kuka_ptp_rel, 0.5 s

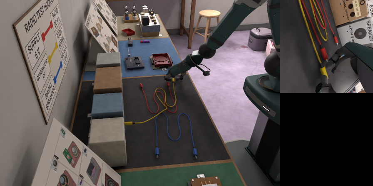R joints 28 11 140 -18 -37, 458 -218 6, 7 -44 -89, 100 2 6, 11, tips 17 28 107, 17 65 108, 7 43 74. Torso joints 472. Base. Camera 833 773 655, -16 -81 -57, -98 22 -3

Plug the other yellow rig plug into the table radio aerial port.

PTP_REL {A1 -0.14, A2 0.99, A3 0.11, A4 -1.08, A5 0.08}
GRIP(11.0)
